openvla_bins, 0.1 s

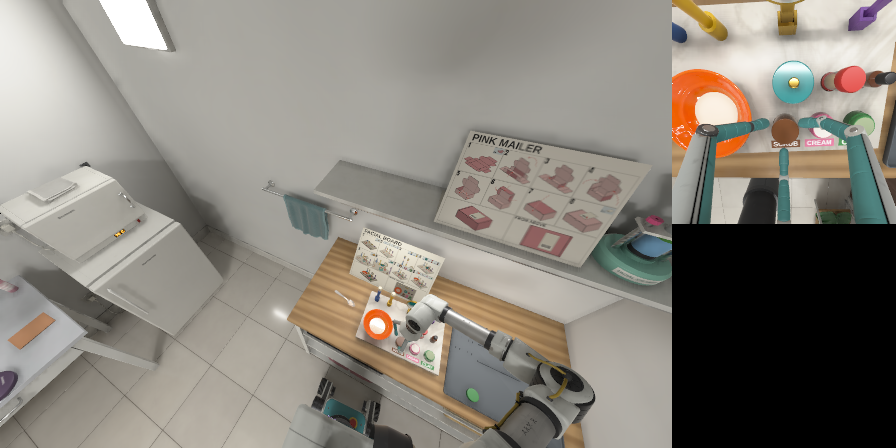R 295 525 1008, 0 66 75, 55 63 -55, 51, tips 0 -32 199, 28 16 200, -28 16 200. Base. Camera 1165, 0 -67 -74

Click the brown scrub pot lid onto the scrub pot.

128 128 128 128 128 128 42 128 131 128 125 127 128 131 127 128 128 128 128
